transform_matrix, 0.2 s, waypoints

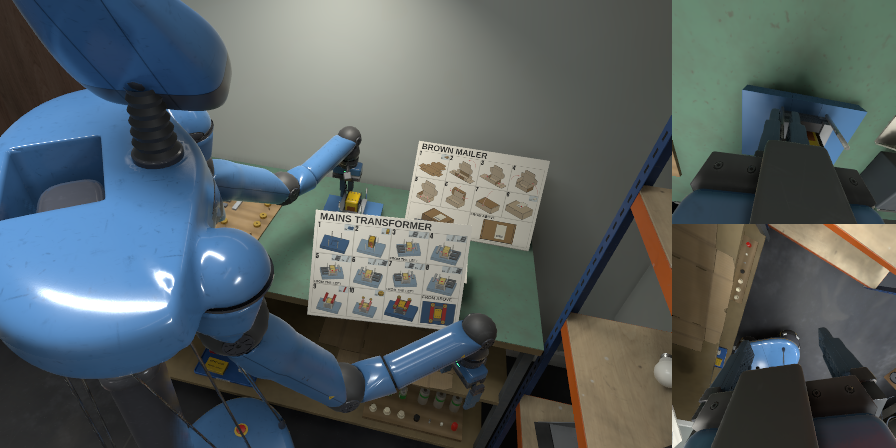R 590 -242 876, 0 0 -100, 0 -100 0, 94. L 612 518 926, 1 0 -100, 81 -58 1, 15. Base. Camera 34 -693 1936, 31 69 -65, 92 -38 4
right matrix: 1.000 0.000 -0.001 0.590 0.000 -1.000 -0.001 -0.242 -0.001 0.001 -1.000 0.876; gripper: 0.094
left matrix: 0.581 0.814 0.006 0.612 0.814 -0.581 -0.001 0.518 0.003 0.006 -1.000 0.926; gripper: 0.015
base: 0.000 0.000 0.000

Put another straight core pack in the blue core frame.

right matrix: 1.000 0.000 -0.001 0.590 0.000 -1.000 0.000 -0.242 -0.001 0.000 -1.000 0.876
left matrix: 0.581 0.814 0.006 0.612 0.814 -0.581 -0.001 0.518 0.002 0.006 -1.000 0.926; gripper: 0.025
